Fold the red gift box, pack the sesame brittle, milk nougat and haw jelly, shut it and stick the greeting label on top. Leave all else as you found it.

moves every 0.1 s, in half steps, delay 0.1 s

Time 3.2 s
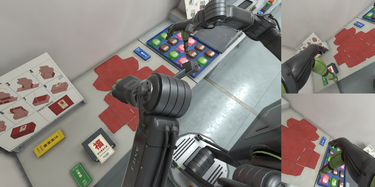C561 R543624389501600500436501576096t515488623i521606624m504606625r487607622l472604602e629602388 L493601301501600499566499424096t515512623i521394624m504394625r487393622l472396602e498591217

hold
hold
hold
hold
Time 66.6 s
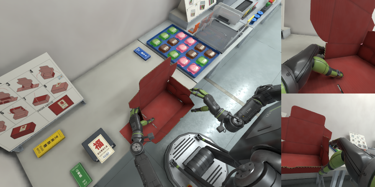C561 R570681338431561540481432571096t515488623i521606624m504606625r488607621l473601604e671672345 L504701327548555568562534429091t537508623i521394624m504409626r488393622l472395602e528663215

hold
hold
hold
Ri501504499
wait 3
R492502504502498496500t500506501i500488502m500493500r500492500l500493503
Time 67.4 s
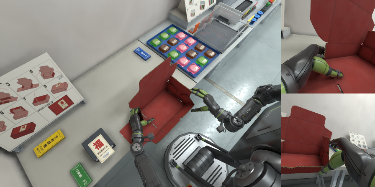C561 R570681338431561540481432571096t515488623i521609623m504606625r488607621l473601604e671672345 L504701327548555568562534429091t537508623i521394624m504409626r488393622l472395602e528663215

R488502505504496492500t500511502i500481503m500488500r500487500l500489505
R486502507506494490500t500514501i500482502m500489500r500488500l500488504
R486502505507494488500t500505501i500493501m500488500r500488500
R486504505507496488500t499499500i500499501m500493500r500494500l500498500
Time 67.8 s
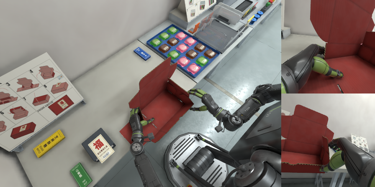C561 R568681339433563540475431567080t516499625i521595625m504595625r488594621l473588609e669672346 L504701327548555568562534429091t537508623i521394624m504409626r488393622l472395602e528663215

R484504505504496490500t500514501i500491501m500498500l500504499
R482502507504494490500t501534499i500481501m500497500
R482502507507494488500t503548494i500473499m500493499
R482504505507494488500t502529496i500480499m500494499
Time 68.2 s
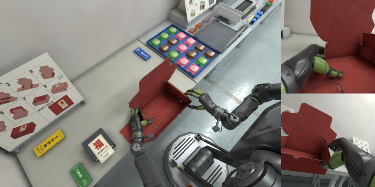C561 R565681339437566541468430563054t515518626i520586626m504588625r488589621l473591608e667672347 L504701327548555568562534429091t537508623i521394624m504409626r488393622l472395602e528663215

R484504503505494488500t501520492i500474495m500481498r500492500l500492501
R484504505505494488500t501510494i501479495m500481498r500480500l500480501
R482502505506494490500t501503498i501487497m500487499r500479500l500479500
R480502507506496492500t501495501i501499500m500498500
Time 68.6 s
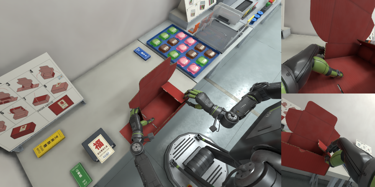C561 R563682340441569541459430559012t514538620i520563623m504568623r488576622l473577610e664672349 L504701327548555568562534429091t537507623i520394624m504409626r488393622l472395602e528663215

R478502505506496490500t502489503i500505502m500504502 L506524504
R478504507506494490500t502490503
R478508507504494490500t502493502i500503501
R482518503502496490500t501496501i500502500e482498505
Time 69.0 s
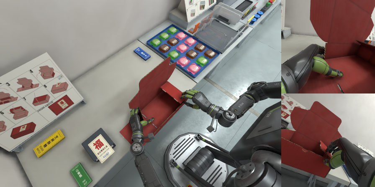C561 R559682340444571543452430553026t514527623i521567625m504570625r488566621l473568609e661672350 L504701327548555569562534430091t537507623i520394624m504409626r488393622l472395602e528663215

R482528497498498490500t502497501m500501500e480502499
R482530497499496486500t502498501i500502501
R484528499499494480500t502498501
R490522502497494486500r500499500
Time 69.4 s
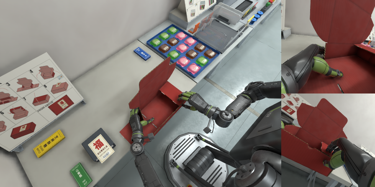C561 R557686338450576542444435552034t514522624i520570625m504572625r487569622l473568609e657672350 L504701327548555569562534430091t537507623i520394624m504409626r488393622l472395602e528663215

R494516504496498494500r500499500
Rt501500500r500499500
hold
R498500504500500500500r500499500
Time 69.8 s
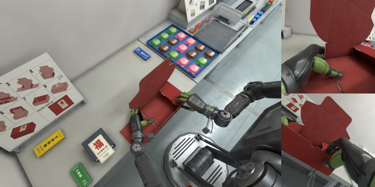C561 R556687338453578541441438551036t514520624i520570626m504572625r487572622l473568609e656672350 L504701327548555569562534430091t537507623i520394624m504409626r488393622l472395602e528663215

Rr500499500
hold
hold
R500500504500500500500
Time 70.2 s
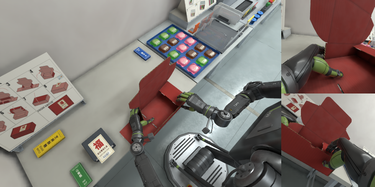C561 R556687338453578541441437550037t515519625i520570626m504572625r487571622l473568609e656672350 L504701327548555569562534430091t537507623i520394624m504409626r488393622l472395602e528663215

hold
hold
hold
R500500504
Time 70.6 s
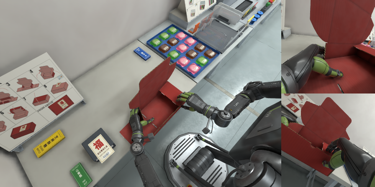C561 R556687338453578542440437550037t515519625i520570626m504572625r487571622l473568609e656672350 L504701327548555569562534430091t537507623i520394624m504409626r488393622l472395602e529663215

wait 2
R498502504
hold
Rt500501500i500501500m500501500r500501500l500501501
Rt500496500i501506500m500505500r500506500l499508502
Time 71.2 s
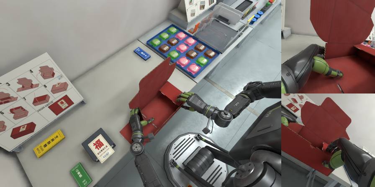C561 R556686338453578542441437550038t515519625i520570626m504573625r487571622l473568609e656672350 L504701327548555569562534430091t537507623i520394624m504409626r488393622l472395602e529663215

Rt500491500i501513500m500511500r500513500l500514501
Rt500490500i500514500m500512501r500514500l501515500
Rt500491499i500511499m500510500l501510499
Ri500506499m500504500l500506499
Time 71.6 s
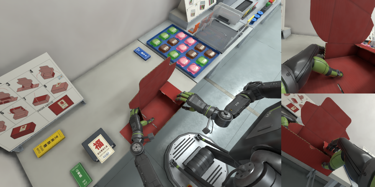C561 R556686338453578542441437550056t515511625i521582626m504583625r487583622l472582610e656672350 L504701327548555569562534430091t537507623i520394624m504409626r488393622l472395602e529663215

Rt500498500l500503499
Ri500502500m500499500
R496508506500498494500t500501500i500501500
R487522513501492480500t500501500i500499500l500501500
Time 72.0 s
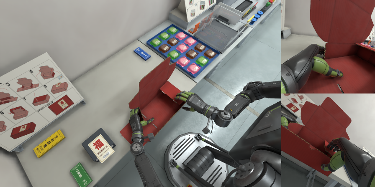C561 R556687338453578542441437550066t515507624i521588625m504587625r487587622l473588609e656672350 L504701327548555569562534430091t537507623i520394624m504409626r488393622l472395602e528663215

R481528517501488472500i500498500
R483526515504488468500
R485520513506490466500m500498500
R491518516506492466500t500503500i500499500
